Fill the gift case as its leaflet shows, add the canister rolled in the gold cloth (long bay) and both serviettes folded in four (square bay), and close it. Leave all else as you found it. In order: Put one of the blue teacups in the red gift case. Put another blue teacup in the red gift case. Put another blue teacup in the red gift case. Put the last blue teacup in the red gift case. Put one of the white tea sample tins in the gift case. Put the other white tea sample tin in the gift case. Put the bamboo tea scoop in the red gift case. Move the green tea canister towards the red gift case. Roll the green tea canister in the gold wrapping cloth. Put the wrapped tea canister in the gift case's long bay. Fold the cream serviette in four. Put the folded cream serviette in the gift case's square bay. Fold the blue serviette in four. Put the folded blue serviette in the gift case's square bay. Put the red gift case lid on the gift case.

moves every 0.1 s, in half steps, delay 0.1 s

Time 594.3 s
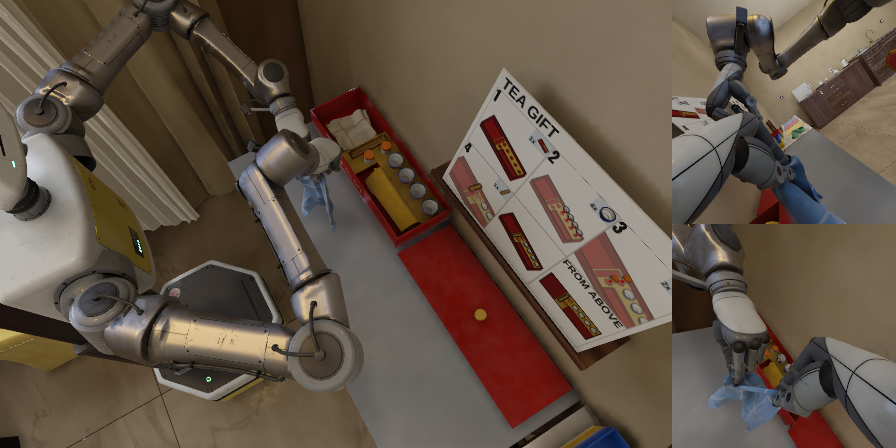C566 R478706370495600493558509581000t517541635i519555636m507548568r489547560e486661265 L466723382521586454465551579000t517457635i518444636m507452568r489453560e378670471

Rt503524491 Lt503477490
Rt503524491 Lt503477490
Rt503524491 Lt503476491
Rt503524490 Lt503477491i504521491
R499496502498500499500t503524490 L499502497t501486494i502512495m500501503r500502503
R497494505496500495500t503524490 L500504496500500500500t499502498i500496499m500502508r500501505
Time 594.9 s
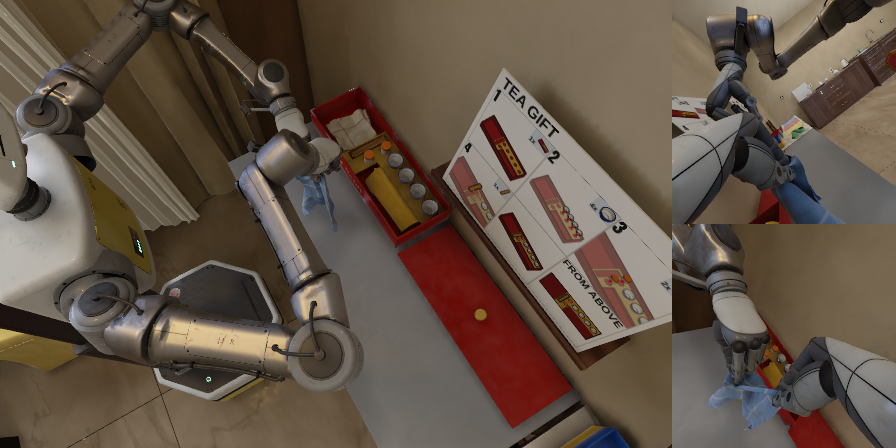C566 R478706370495600493558509581000t517541635i519555636m507548568r489547560e486661265 L466723382521586454465551579000t517457635i518444636m507452568r489453560e378670471

R495492509495498493500t503524491 L500506496498500499500t498511499i498483501m500500509r500503509
R492490509494498490500t503524491 L502506497496500500500t498513500i498485500m500501504r500501506
R493492508495500493500t503524491 Li498489499m500500502r500501505
R494496506496500495500t503524491 L499502497i500498499m500500502r500501503
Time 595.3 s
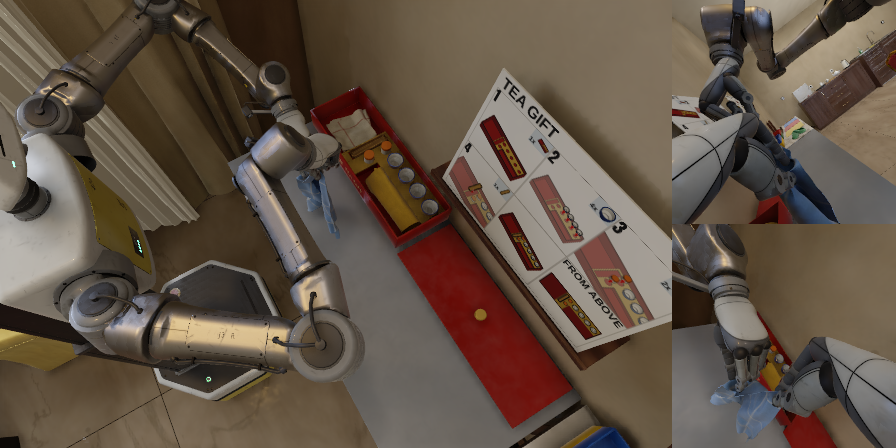C566 R478705371500599489558509581000t517541635i519555636m507548568r489547560e487660269 L466724382521585453465552578008t516466634i516431636m507453576r489456568e379673471

Rt503524491 Lt500501500i500501500r500501502
Rt503524491 Lm499500502
Rt503524491 L499498497t500499500m499500502
Rt503524490
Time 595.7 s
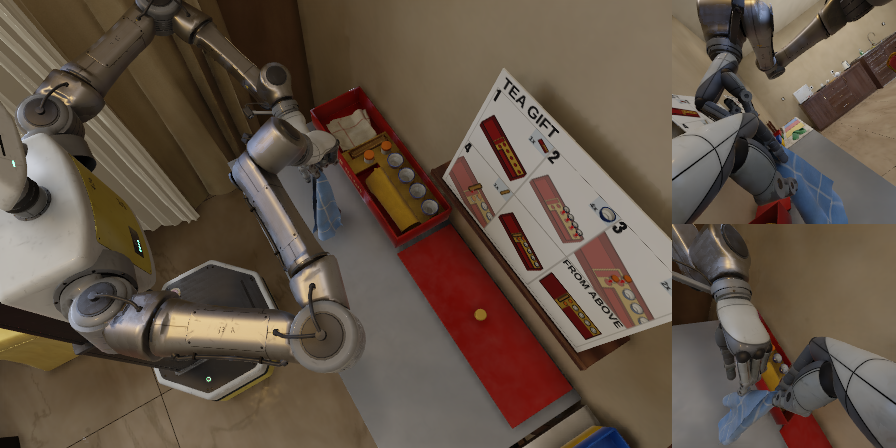C566 R478705372502599487558509581000t517541635i519555636m507548568r489547560e487659271 L467724382521585452465552578013t515470634i516429636m507453578r489457571e379673471

Rt503524490
Rt503524491 Lm500500501
Rt503524491
Rt503524491
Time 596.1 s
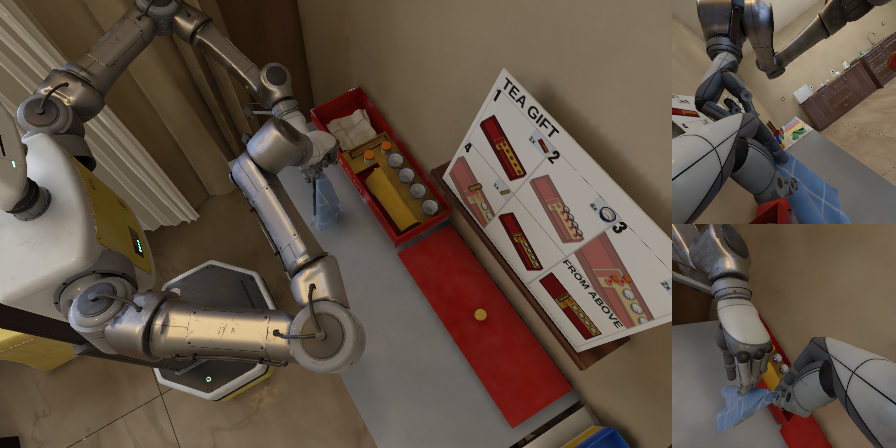C566 R478705372502599488558509581000t517541635i519555636m507548568r489547560e487659271 L467724381521585452465552578012t515469634i516429636m506453580r489457571e379673471

Rt503524491
Rt503524491
R497498496t503524491 L497498498
Rt503524490
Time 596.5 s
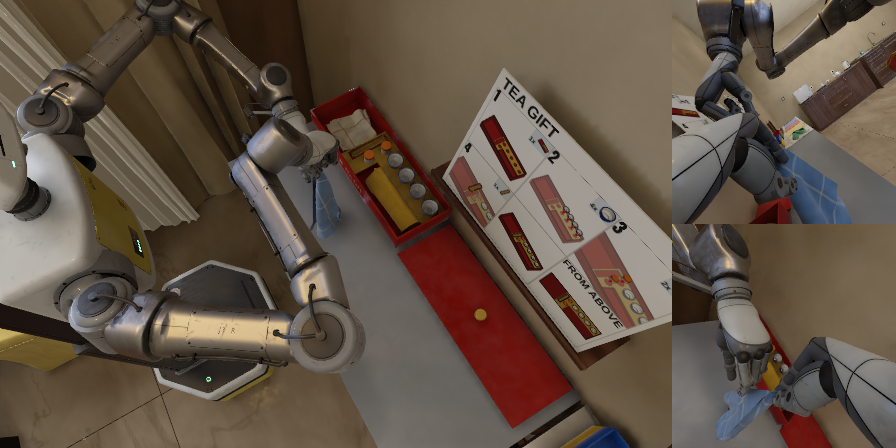C566 R478705372502599488558509581000t517541635i519555636m507548568r489547560e487659271 L467724381521585452465552578012t515469634i516429636m507453580r489457571e379673471

R499498497t503524490
Rt503524491
Rt503524491
Rt503524491
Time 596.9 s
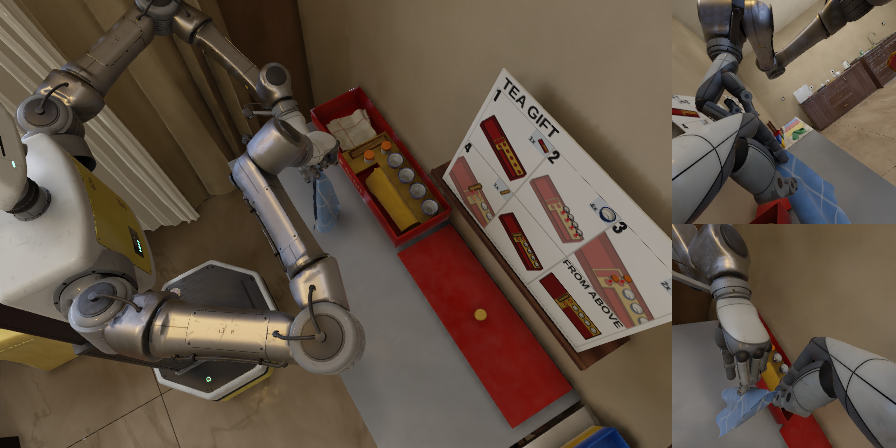C566 R478705372502599488558509581000t517541635i519555636m507548568r489547560e487659271 L467724381521585452465552578012t515469634i516429636m507453580r489457571e379673471

Rt503524491
R496496500t503524491 L494496503498500499500t500504500i500496500
R496494500499500497500t503524491 L490492510497498498500
R494492503497502494500t503524490 L483488522497494498500
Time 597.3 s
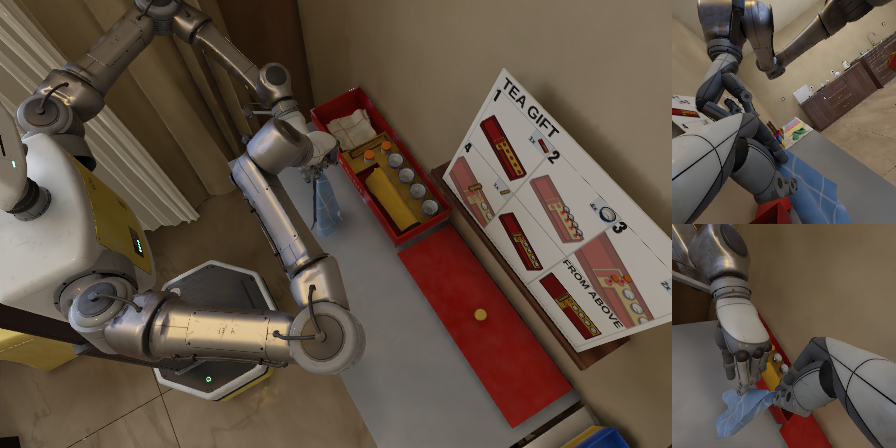C566 R478704372502599488558509581000t517541635i519555636m507548568r489547560e487659271 L466724382522585452465553577013t515470634i516428636m507453580r489457571e379673471

R493490505495504493500t503524490 L478484531495492497500
R494490506493506492500t503524491 L478486531495490497500
R494490506493504492500t503524491 L480490528494490499500
R496492503497504494500t503524491 L483496522493488505500
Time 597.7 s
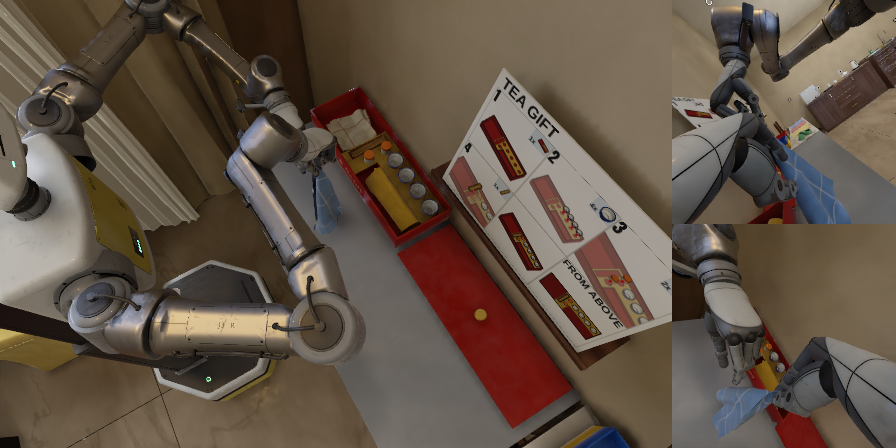C566 R478703373506599484561509579000t517541635i519555636m507548568r489547560e487657275 L463721387526583451461556573018t515473634i517425636m506453580r489457571e370675475

R497492501497504496500t503524491 L486498517490486513500
R497492498499504497500t503524491 L488500514489484519500
R497492498499502497500t503524491 L489502515488484521500
R498494499499502497500t503524490 L487502515488484521500
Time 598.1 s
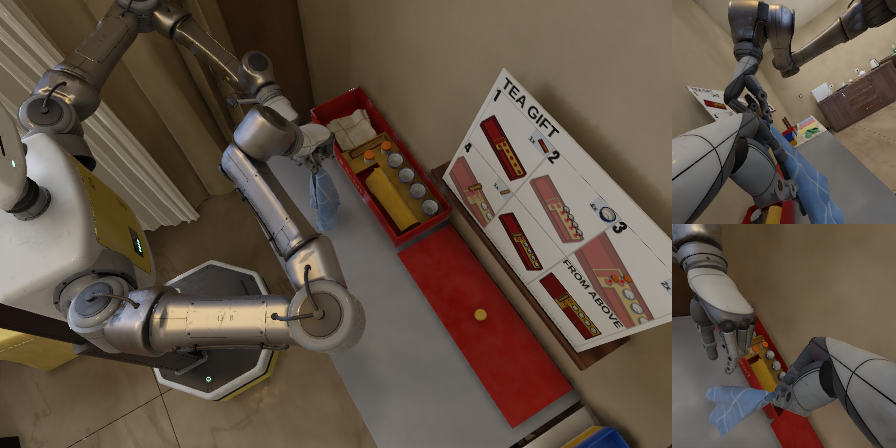C566 R477701373509598482564508577000t517541635i519555636m507548568r489547560e487655278 L460721392524582448449557565018t515473634i517425636m506453580r489457571e364675477

R497494501499504497500t503524490 L488502514490484522500
R497492501499504497500t503524491 L488504514491484520500
R498492499499502497500t503524491 L487506511489484519500
R498494499499502497500t503524491 L487508511488484521500
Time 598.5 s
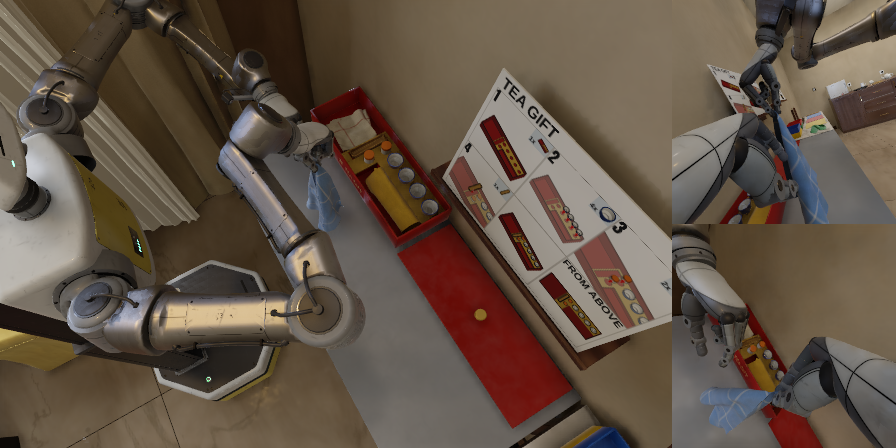C566 R477700374511598481565507575000t517541635i519555636m507548568r489547560e487654280 L457722395518581444434552553018t515473634i517425636m506453580r489457571e360673478

R498494499499504497500t503524491 L489510512490484522500
R498494499499504497500t503524491 L488512509491482520500
R498494499499504497500t503524491 L489514508491482520500
R497494498t503524490 L490516506490484522500
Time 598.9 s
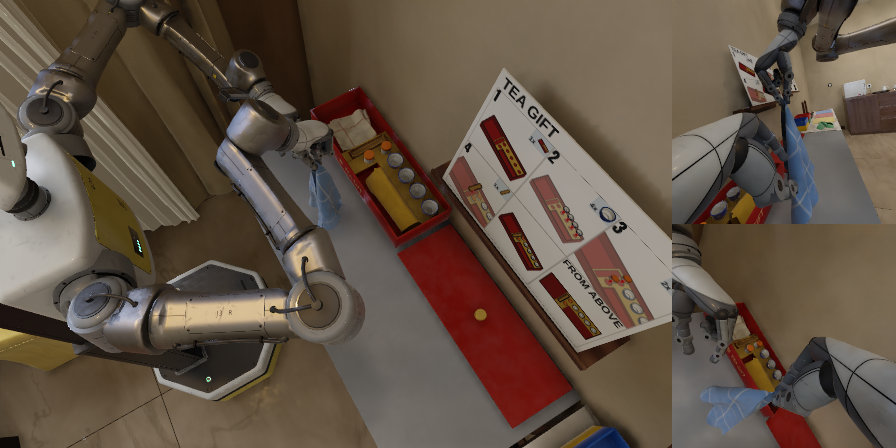C566 R477699374512597480567507574000t517541635i519555636m507548568r489547560e487653281 L455724398513578439420544540018t515473634i517425636m506453580r489457571e356673479

R497494498499502497500t503524490 L489516503488484521500
R498496499499504497500t503524491 L489520503489484519500
R498496499499504497500t503524491 L491522504491484520500
R498496499499504497500t503524491 L490526501490484522500
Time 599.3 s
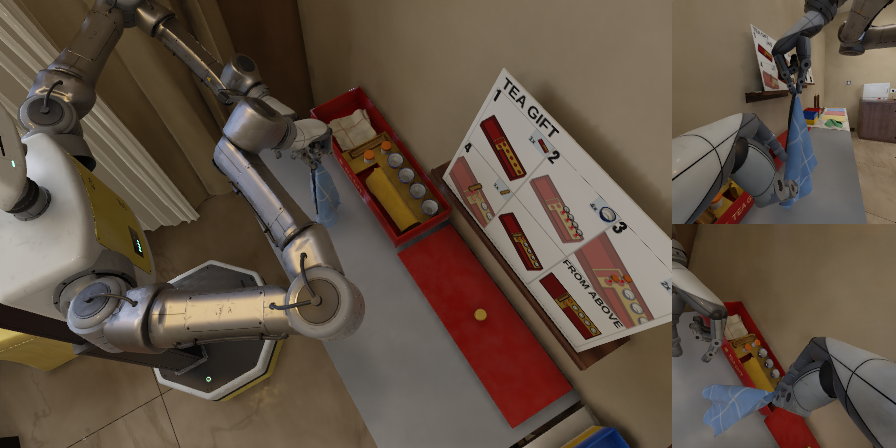C566 R477698374513597480569506572000t517541635i519555636m507548568r489547560e487652283 L453728399509574434410534526018t515473634i517425636m506453580r489457571e354674480

R498496499499504497500t503524491 L491526500490484522500
R499496497499502497500t503524491 L492524498493486517500
Rt503524491 L495520497493488512500
Rt503524490 L496512495496494507500
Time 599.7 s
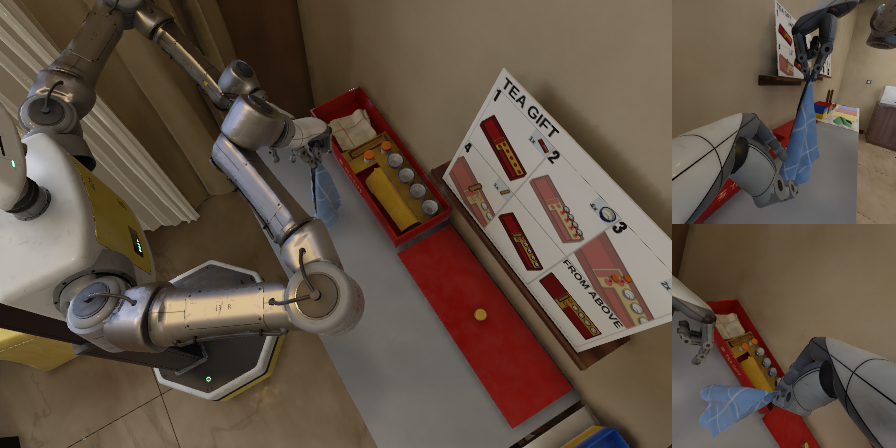C566 R477698374515597478571505570000t517541635i519555636m507548568r489547560e486652284 L451735400505570429403520512018t515473634i517425636m506453580r489457571e352677480

R498498499500502500500t503524490
Rt503524491
Rt503524491
Rt503524491
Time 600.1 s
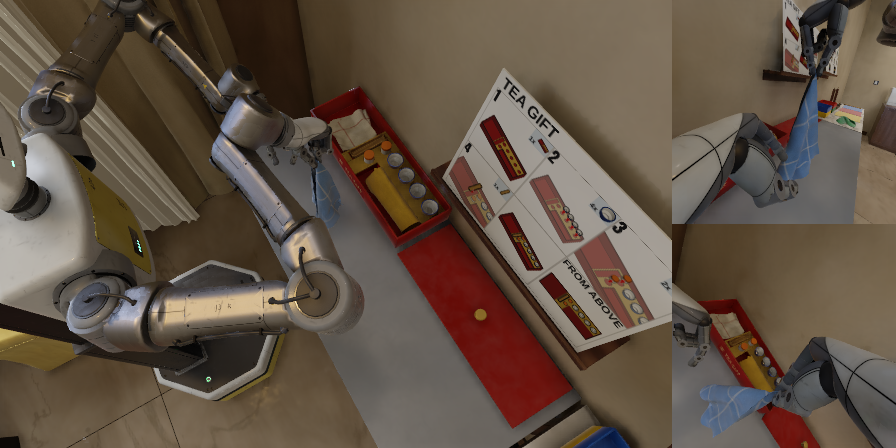C566 R477698374514597478572505570000t517541635i519555636m507548568r489547560e486652284 L451736399505569428402518511018t515473634i517425636m506453580r489457571e352677480

Rt503524491
Rt503524491
Rt503524491
Rt503524490
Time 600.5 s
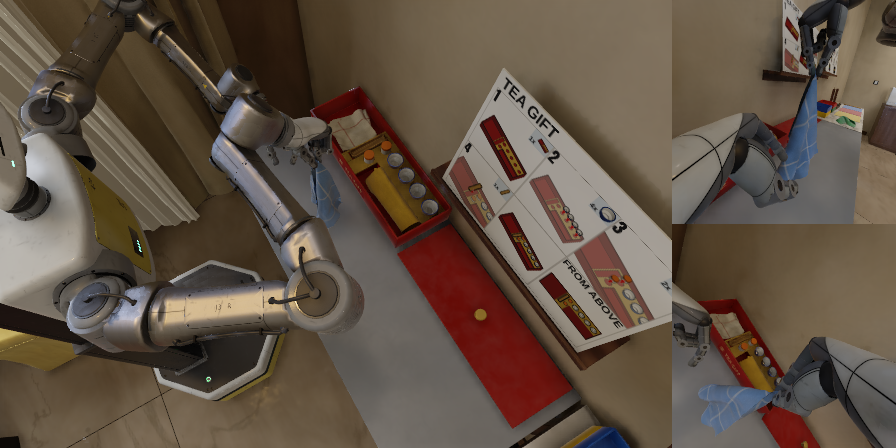C566 R477698374514597478571505570000t517541635i519555636m507548568r489547560e486652284 L450736399505569428402518511018t515473634i517425636m506453580r489457571e352677480

Rt503524490
Rt503524491
Rt503524491
Rt503524491
Rt503524491
Rt503524491
Rt503524491
Rt503524490
Rt503524490
Rt503524491
Rt503524491
Rt503524491
Rt503524491
Rt503524491
Rt503524491
Rt503524490 L499498497e502514497
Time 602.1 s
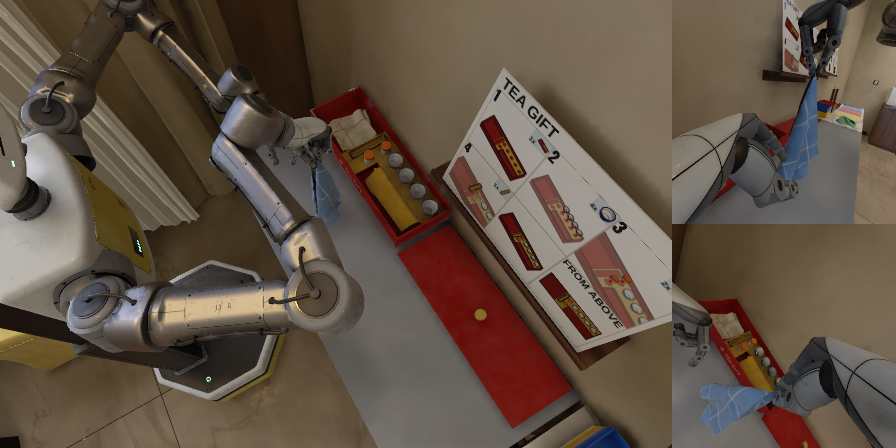C566 R477698374514597478571505570000t517541635i519555636m507548568r489547560e486652284 L450736399505569428402518511018t515473634i517425636m506453580r489457571e352677480

Rt503524490 Le501522498
Rt503524491 Le501524498
Rt503524491 Le498520499
Rt503524491 Le499530497
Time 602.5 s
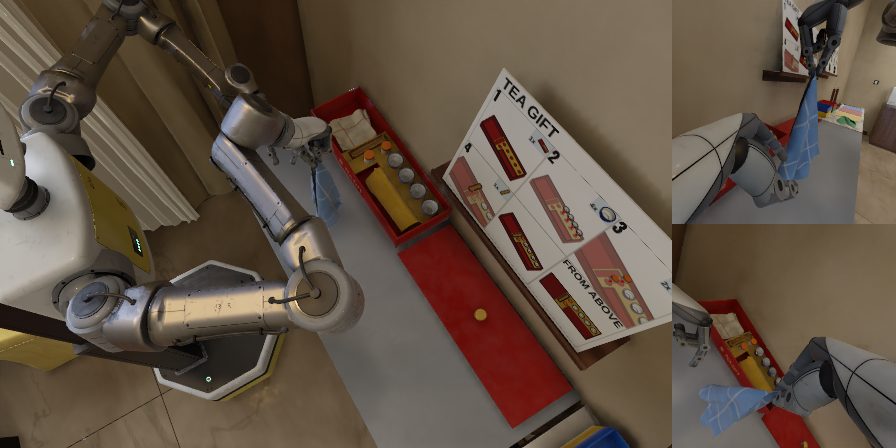C566 R477698374514597478571505570000t517541635i519555636m507548568r489547560e486651284 L451736399505570428402518511018t515473634i517425636m506453580r489457571e352680480

Rt503524491 Le497530498
Rt503524491 Le495536497
Rt503524491 Le496540495
Rt503524490 Le494544494
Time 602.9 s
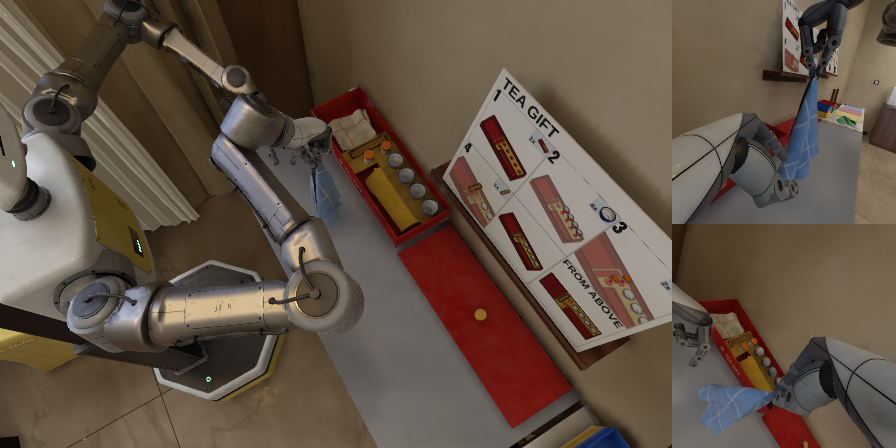C566 R477698374514597478571505570000t517541635i519555636m507548568r489547560e486652284 L451736399505570428402518510018t515473634i517425636m506453580r489457571e350686479

Rt503524490 Le495546493
Rt503524491
Rt503524491
Rt503524491
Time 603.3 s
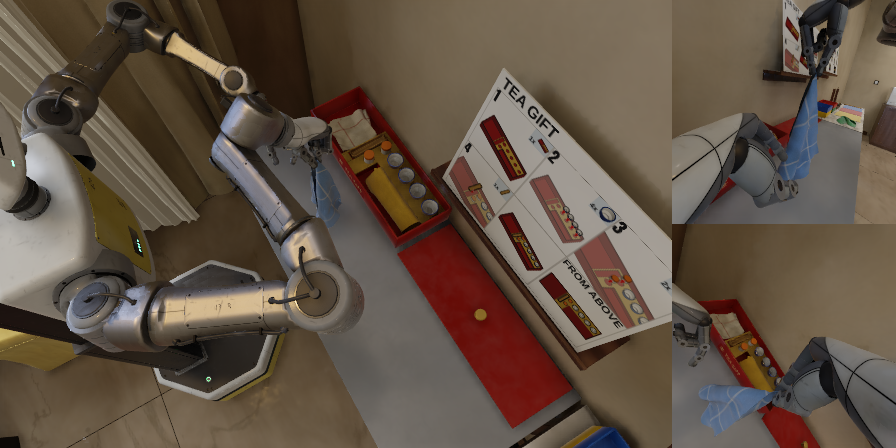C566 R477698374514597478571505570000t517541635i519555636m507548568r489547560e486651284 L451736400505569428402518511018t515473634i517425636m506453580r489457571e348693479

Rt503524491 L499498497
Rt503524491
R499498497500502500500t503524491
R500498496503506499500t503524490
R502498497504510500500t503524490
R505498496506516501500t503524491
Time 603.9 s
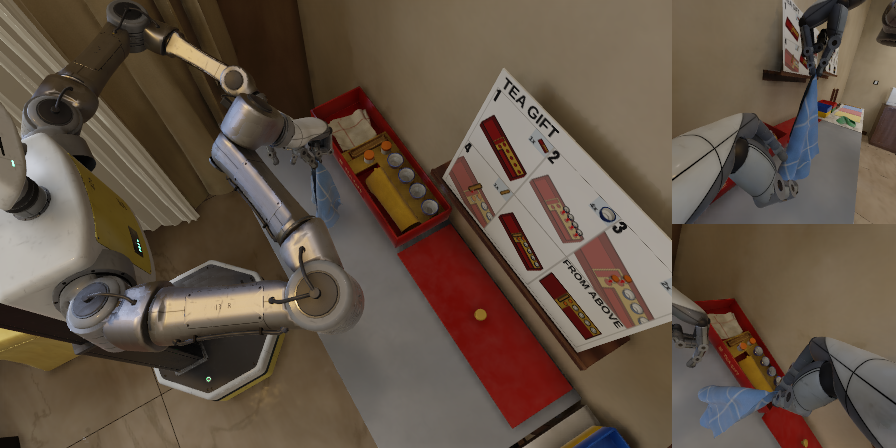C566 R477698374514597479574504568000t517541635i519555636m507548568r489547560e486652285 L451736400505569428402518511018t515473634i517425636m506453580r489457571e348693479

R506496497506520501500t503524491
R506496497506520501500t503524491
R506496497508520502500t503524491
R507498495508520502500t503524491
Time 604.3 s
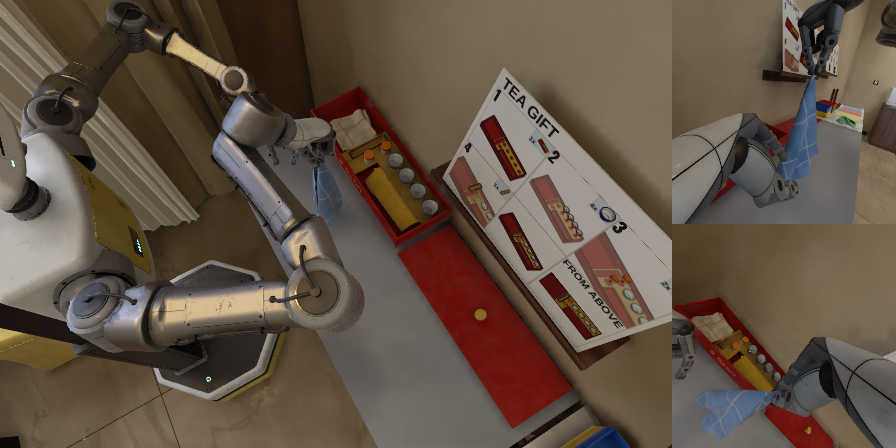C566 R479697374510598482582502557000t517541635i519555636m507548568r489547560e487652285 L451736400505569428402518511018t515473634i517425636m506453580r489457571e348693479

R507498495506520501500t503524491
R506498497507520499500t503524490
R506496497507520499500t503524490e498490503
R505496496506520501500t503524491e495474502
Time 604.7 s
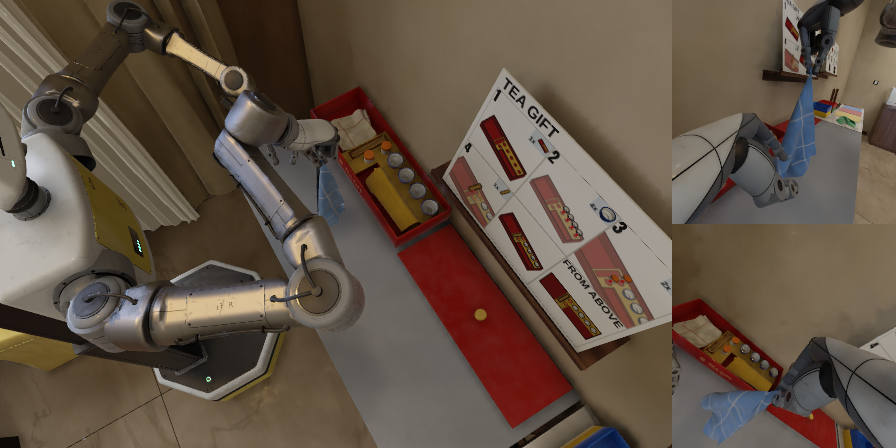C566 R481697374507599486590500544000t517541635i519554636m507548568r489547560e487653286 L451736399505569428402518511018t515473634i517425636m506453580r489457571e348693479

R505496496506520501500t503524491e495474502
R505496496506520501500t503524491
R506496497508520502500t503524491
R506498497508520502500t503524491e498494503
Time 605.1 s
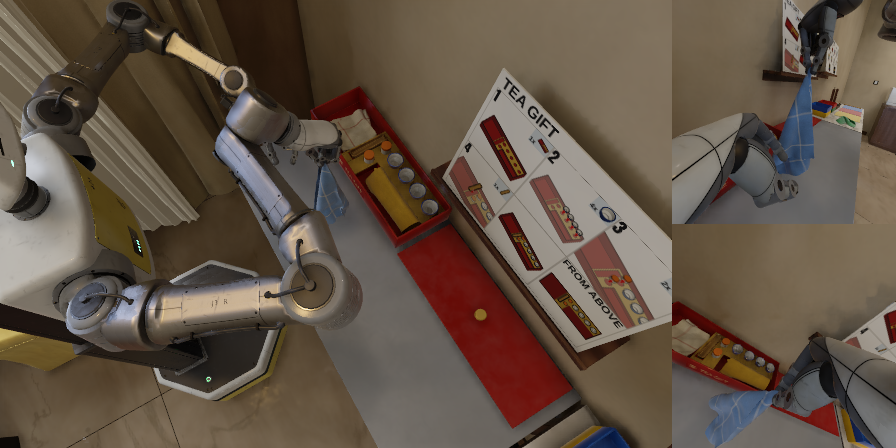C566 R482697374504599490595499530000t517541635i519554635m507548568r489547560e486648286 L450736400505569428402518511018t515473634i517425636m506453580r489457571e348693479

R507498495506520501500t503524491e495478502
R505496496507520499500t503524491e494476503
R505496496507520499500t503524491
R505498496506520501500t503524491
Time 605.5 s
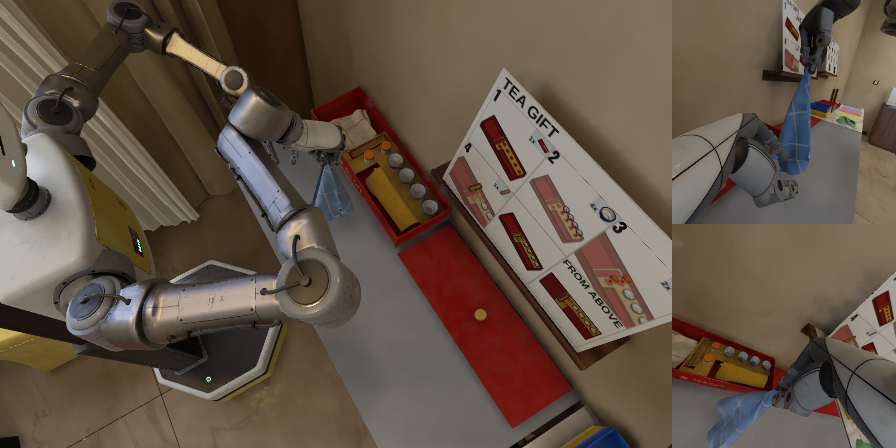C566 R484697374502600496599499513000t517541635i519554635m507548568r489547560e485644286 L450736399505569428402518511018t515473634i517425636m506453580r489457571e348693479

R506498497506516501500t503524491e500498504
R505498496506512501500t503524491e497490501
R502498497503510502500t503524491
Rt503524491
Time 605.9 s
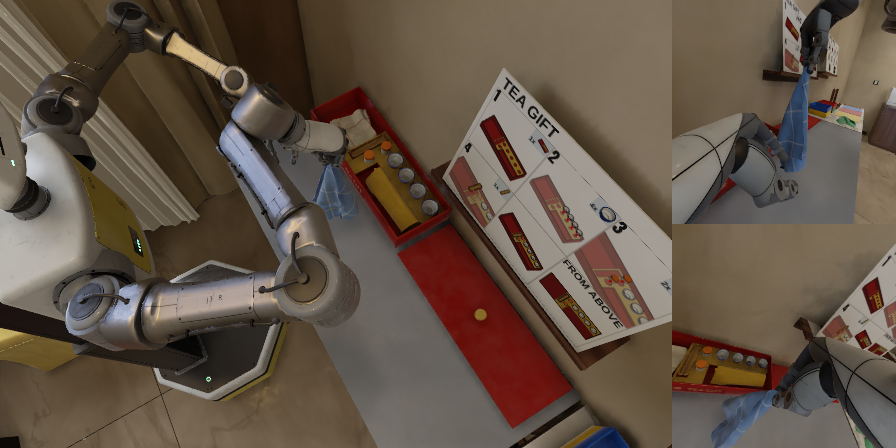C566 R485697374500600500600500504000t517541635i519554635m507548568r489547560e484643286 L451736400505569428402518511018t515473634i517425636m506453580r489457571e348693479

Rt503524491
Rt503524491
Rt503524491
Rt503524491
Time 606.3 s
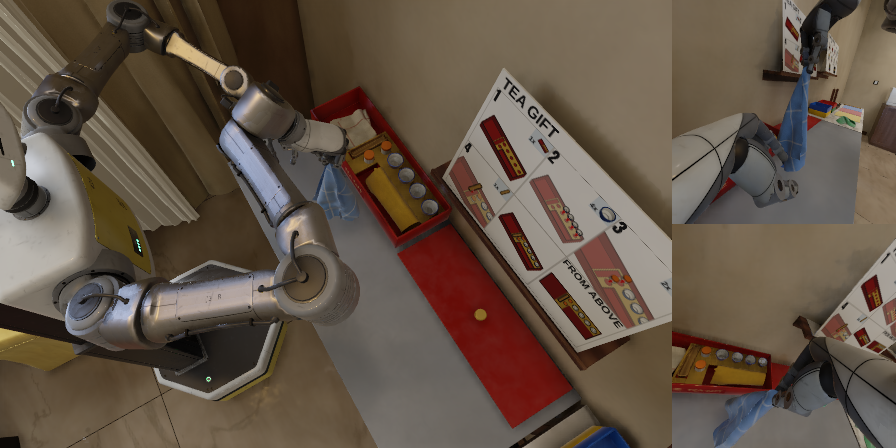C566 R485697374500600500600500502000t517541635i519554635m507548568r489547560e484643287 L451736400505569428402518511018t515473634i517425636m506453580r489457571e348693479

R497498496t503524491
R498498495t503524491
Rt503524491
Rt503524490
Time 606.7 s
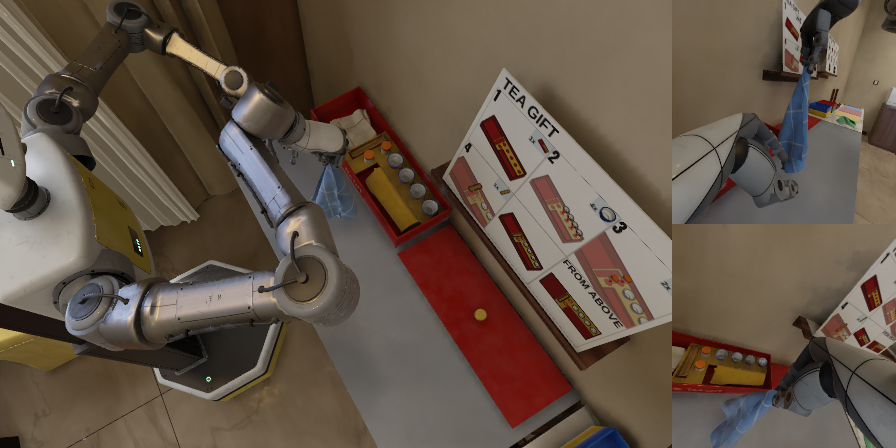C566 R485697373500600500600500502000t517541635i519554635m507548568r489547560e484643287 L451736400505569428402518511018t515473634i517425636m506453580r489457571e348693479

Rt503524490
Rt503524491
Rt503525491
Rt503525491 L499496497
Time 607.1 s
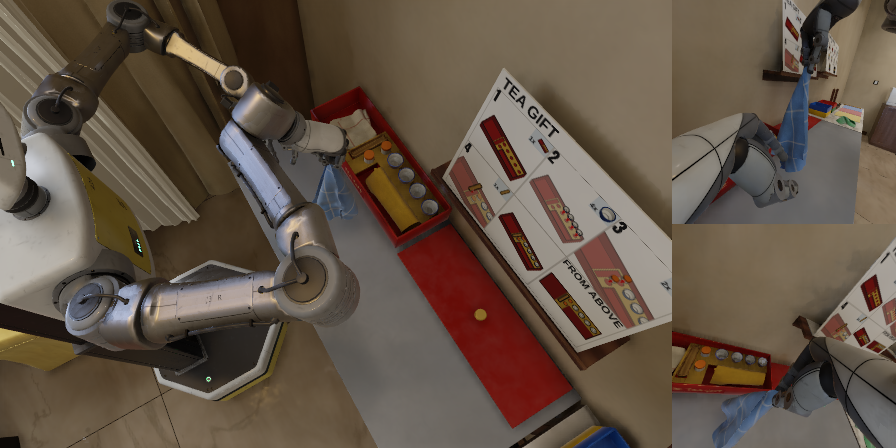C566 R485697373500600500600500502000t517541635i519554635m507548568r489547560e484643287 L451736400505569428402518511018t515473634i517425636m506453580r489457571e348693479

Rt503525491 L502490492500500496500
Rt503524490 L511476485500500488500
Rt503524490 L518462476499500481500e513504498
Rt503524490 L526450471500498475500e519494499
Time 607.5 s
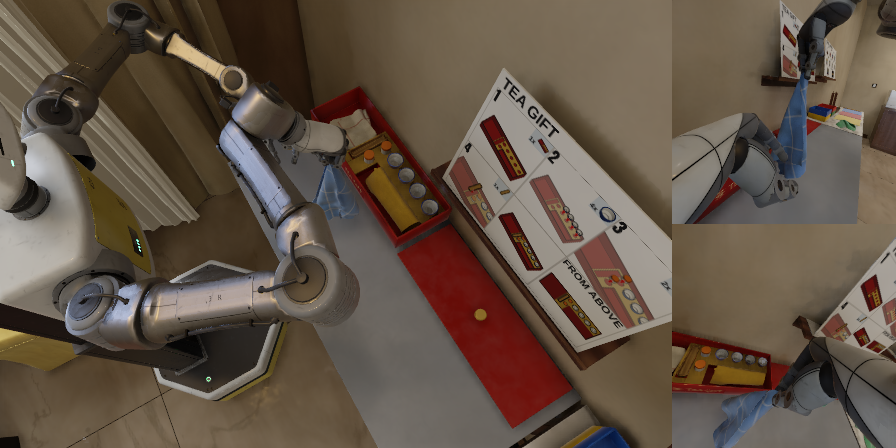C566 R485697373500600500600500502000t517541635i519554635m507548568r489547560e484643287 L452732398509569428403524511018t515473634i517425636m506453580r489457571e349694478

Rt503524490 L531446469502494471500e522492498
Rt503525490 L535446471505492471500e525498496
Rt503525491 L534454476511488472500e525496496
Rt503525491 L530470480519486479500e528494495
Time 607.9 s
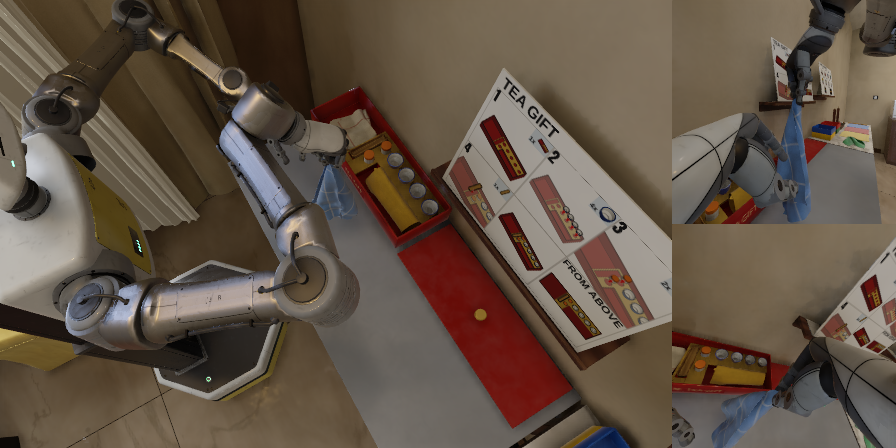C566 R485697373500600500600500502000t517541635i519554635m507548568r489547560e484643287 L460721392526567431410543508018t515473634i517425636m506453580r489457571e353691478

Rt503525491 L523492483527486488500e531492494
Rt503524490 L511514485534488496500e531490494
Rt503524490 L495532488543492506500e532488493
Rt503524490 L480550491548498513500e529490493
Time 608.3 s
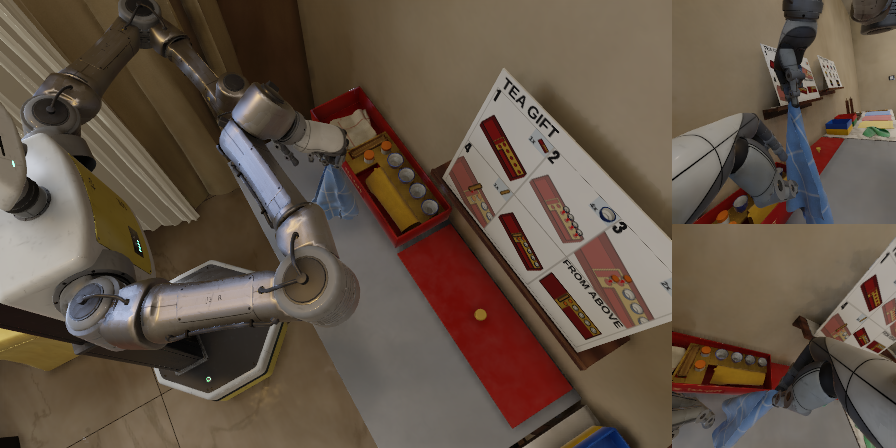C566 R485697373500600500600500502000t517541635i519554635m507548568r489547560e484643287 L465722390536578449412547510018t515473634i517425636m506453580r489457571e359688477

Rt503524490 L461562492551506519500e529486493
Rt503525490 L448562494549512523500e526484494
Rt503525491 L443556495545516525500e526482494
Rt503525491 L442546497539518524500e524478495
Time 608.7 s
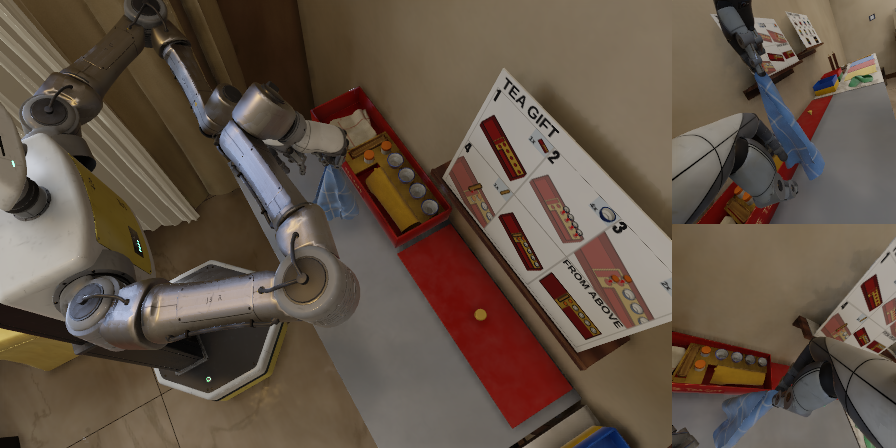C566 R485697373500600500600500502000t517541635i519554635m507548568r489547560e484643287 L456735390522595478408528529018t515473634i517425636m506453580r489457571e364686476

Rt503525490 L451534498530518519500e518482496
Rt503524490 L466522499520514514500e514490496
R498498499t503524490 L482510499509508508500
Rt503524490
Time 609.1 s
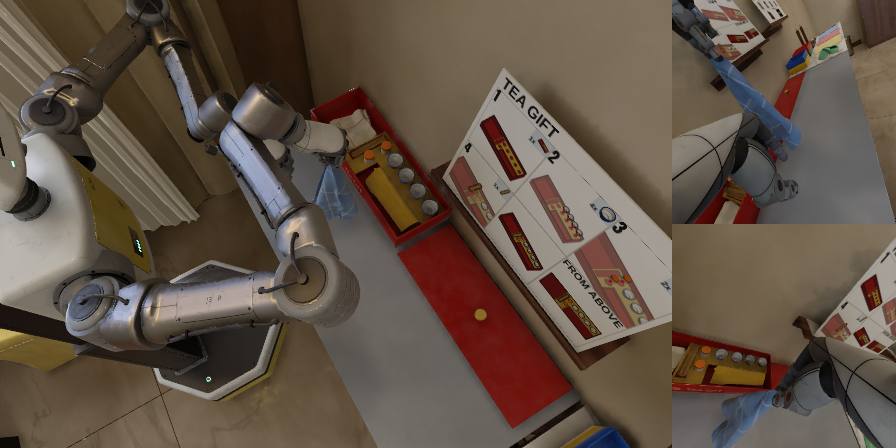C566 R485697373500600500600500502000t517541635i519554635m507548568r489547560e484643287 L446743391508600495410510543018t515473634i517425636m506453580r489457571e367684475

Rt503525490
Rt503525491
Rt503525491
Rt503525490 L498498495503500499500t501496500i500504500
Rt503524490 L499496490506504497500t500494499i500505499
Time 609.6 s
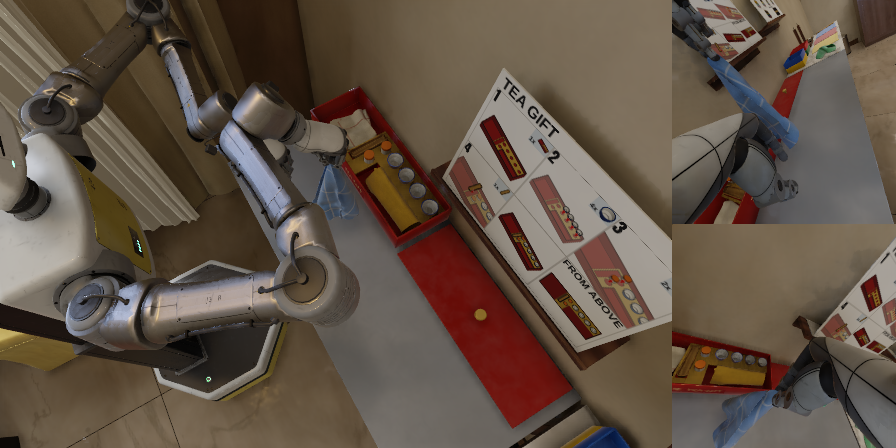C566 R485697373500600500600500502000t517541635i519554635m507548568r489547560e484643287 L446743391508600496410509543018t515473634i517425636m506453580r489457571e368683475

Rt503524490 L499496481513508493500t500498500i499501500
Rt503524490 L500496472518510492500t500499500i500502500
Rt503525490 L501496470523512492500t500493498i501508498m500500498r500499499
Rt503525491 L502494469524514490500t500499500i500502500m500499500r500499500
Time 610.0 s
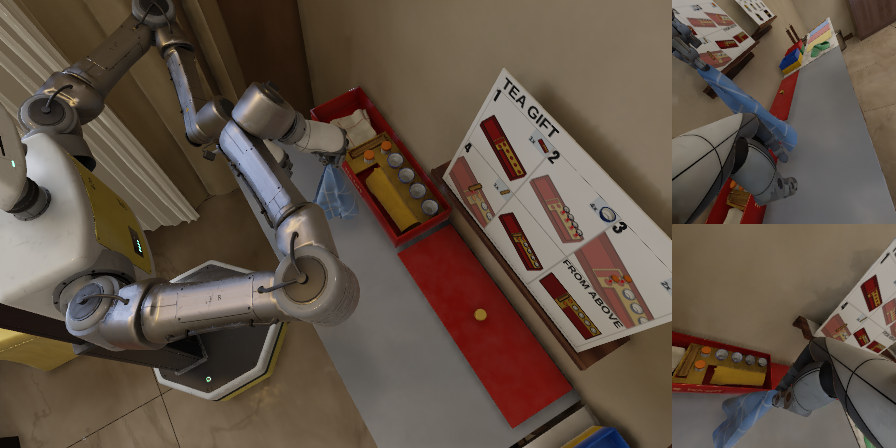C566 R485697373500600500600500502000t517541635i519554635m507548568r489547560e484643287 L447742388512599504413508548013t515470634i516428636m507453580r489457571e372684473

Rt503525491 L502496471524514490500t500501500m500500501r500500501
Rt503525490 L503498474522512489500t499504501i499496501
Rt503524490 L503498474522512489500
Rt503524490 L503500474524514490500
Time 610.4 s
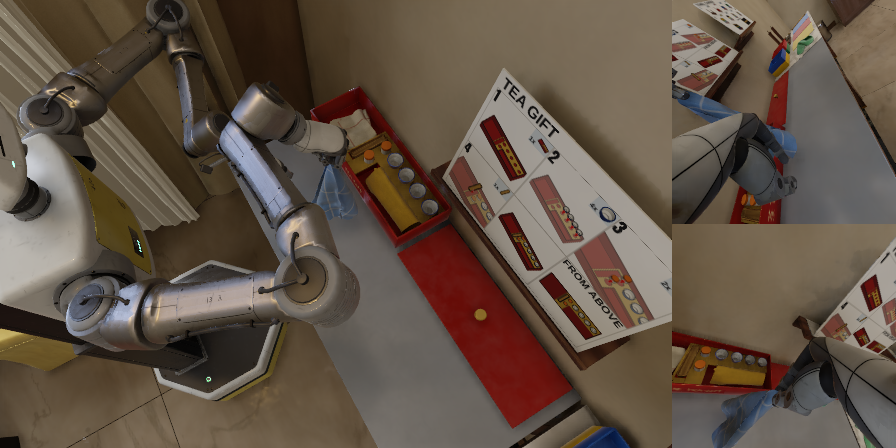C566 R485697373500600500600500502000t517542635i519554635m507548568r489547560e484643287 L448742383520596519419505558011t515469634i517430636m507453580r489457572e382684469

Rt503524490 L504500477525514489500
Rt503525490 L505500480522514489500
Rt503525491 L505500480520516488500
Rt503525491 L506500481520516488500e530494480
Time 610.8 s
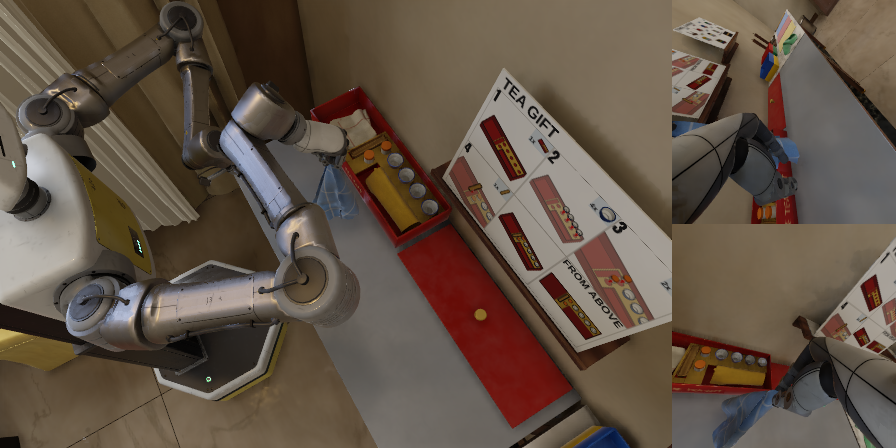C566 R485697373500600500600500502000t517541635i519554635m507548568r489547560e484643287 L450742379530590533425501566012t515469634i516429635m507453581r489457572e391685463

Rt503525490 L507504483519516487500e524498481
Rt503524490 L509504484517518486500e518502485
Rt503524490 L511504485518518485500
Rt503524490 L512506486518518485500
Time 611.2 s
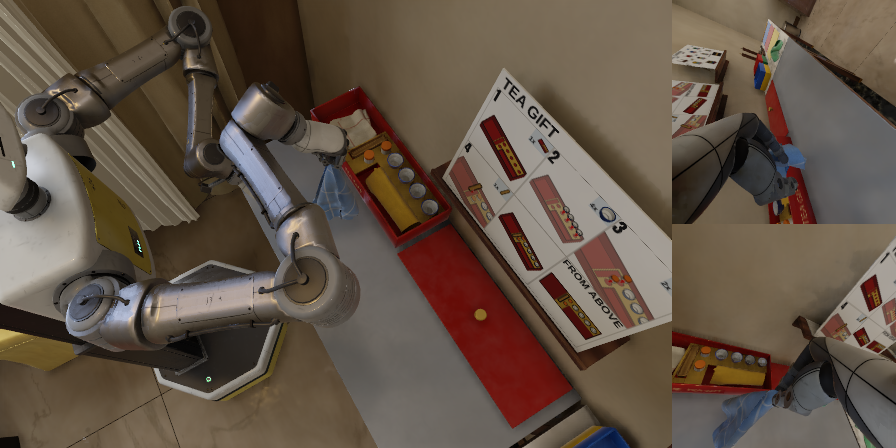C566 R485697373500600500600500502000t517541635i519554635m507548568r489547560e484643287 L452742375543581540434498575012t515469634i516429635m507453581r489457572e396684459

Rt503525490 L513506489517518486500
Rt503525491 L514508492517518486500
Rt503525491 L516510493517518486500
Rt503525490 L514510496519518487500
